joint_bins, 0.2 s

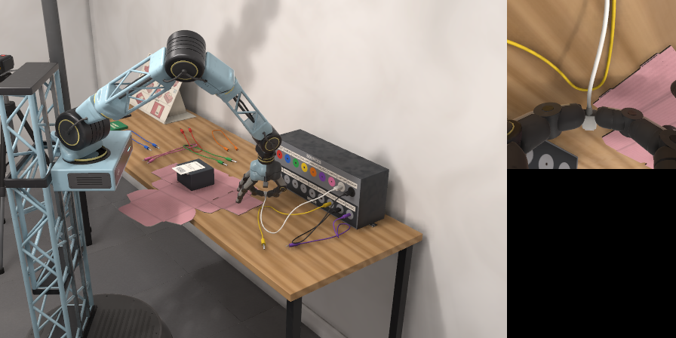R joints 30 52 42 110 -30 30 -149, 676 106 61, -1 29 -96, -100 8 3, 10, tips 0 -19 159, 30 96 176, 0 14 160, -30 97 175. Torso joints 538. Base. Camera 611 -1929 1112, 1 91 -42, 100 -1 0

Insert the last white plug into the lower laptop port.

125 125 123 127 133 122 143 0 128 129 127 128 128 128 128 128 128 128 128 128 128 128 128 128
